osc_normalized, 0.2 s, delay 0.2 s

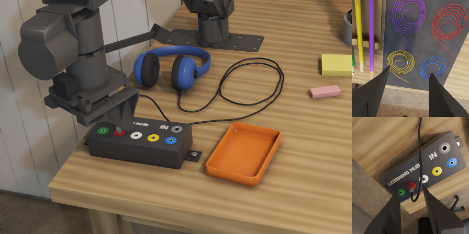R 444 -343 61, 1 -2 -100, 40 92 -1, 44. L 397 294 114, -2 -1 -100, 2 100 -1, 75. Camera 1100 10 567, -76 -30 -57, -32 95 -8

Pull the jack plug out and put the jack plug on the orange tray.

[0.010, -0.001, -0.003, 0.000, -0.006, 0.000, 0.18, 0.000, 0.000, 0.000, 0.000, 0.000, 0.000, -1.00]
